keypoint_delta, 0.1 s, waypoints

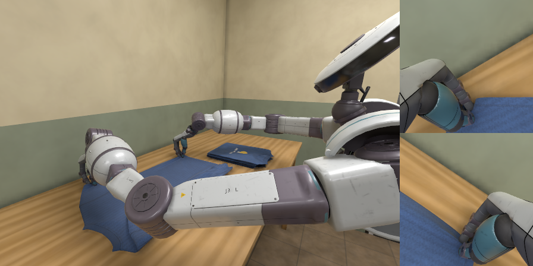R -116 432 1160, 0 100 0, -83 0 56, 0, tips 21 47 154, 30 68 155, 6 66 155. L -485 432 815, -1 100 0, 87 1 -49, 2, tips 21 -46 154, 30 -68 155, 6 -68 155. Base. Camera 454, 0 24 97, 100 0 0

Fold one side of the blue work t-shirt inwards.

R502505499500500501500500501t500502499i500495500m500495500 L501505500497500500505500496t500494499i500507499m500505499 B500500499
